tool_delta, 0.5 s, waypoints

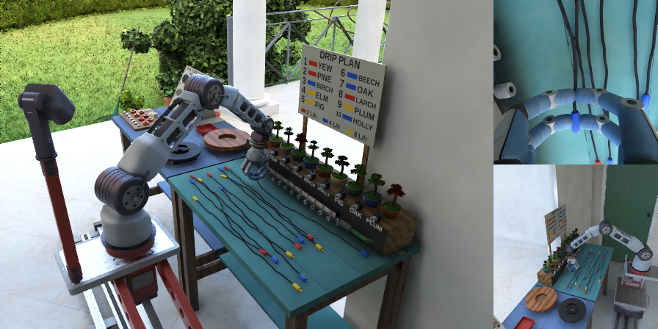R 35 875 1576, -12 99 -6, -91 -13 -39, 0, tips 18 -7 130, 18 6 131, -18 11 129, -18 -11 130. Base. Camera 915, 0 46 89, 100 0 0

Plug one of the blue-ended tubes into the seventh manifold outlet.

R499500486510495541500t500515489i500477481m500479485r500522484 B500500500
